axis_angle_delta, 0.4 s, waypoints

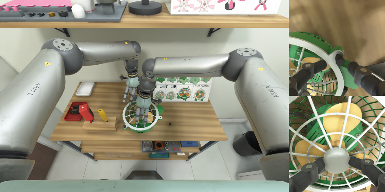R 492 21 122, -4 16 -99, -100 -1 3, 32, tips 0 -26 144, 23 78 145, 0 24 145, -23 78 145. L 614 56 135, -14 -6 -99, 88 -46 -9, 30, tips 0 25 145, 23 -103 129, 0 -23 147, -23 -102 129. Base. Head 0 50. Camera 132 -1 696, 64 0 -77, 0 -100 0

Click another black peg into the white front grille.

right position: -0.1 0.0 -1.2; rotation: -0.51 0.85 0.13 0.2; gripper: 1.7; thumb: 0.0 3.2 -1.4; index: 0.0 0.0 0.0; middle: 0.0 -4.7 -2.6; ring: 0.0 0.1 -0.1
left position: 0.0 0.0 -1.4; rotation: 0.03 0.97 -0.23 0.1; gripper: 3.2; thumb: 0.0 0.1 0.0; index: 0.0 0.0 0.0; middle: 0.0 -0.1 0.0; ring: 0.0 0.0 0.0
base: 0.0 0.1 0.0
head: 0.4 -0.2
